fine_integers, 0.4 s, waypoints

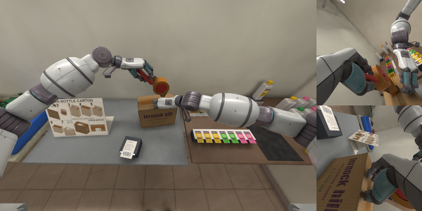R 646 -26 1012, 69 12 -72, -2 99 14, 40, tips 21 27 153, 34 88 154, 9 88 154. L 696 67 1191, 23 -46 -86, -9 87 -49, 16, tips 22 -38 153, 32 -75 155, 10 -74 155. Base. Head 0 46. Camera 128 0 1534, 70 0 -72, 0 -100 0
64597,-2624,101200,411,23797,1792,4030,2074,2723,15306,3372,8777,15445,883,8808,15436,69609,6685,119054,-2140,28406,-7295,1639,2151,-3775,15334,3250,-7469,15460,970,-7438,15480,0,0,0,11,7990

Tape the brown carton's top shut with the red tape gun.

64603,-2762,99711,481,24017,1717,4134,3274,2627,15306,3534,8796,15498,853,8829,15434,69076,13410,118631,-2122,28548,-6994,140,2003,-6483,14430,2960,-5194,14521,853,-6257,14965,-3,4,2,38,8004
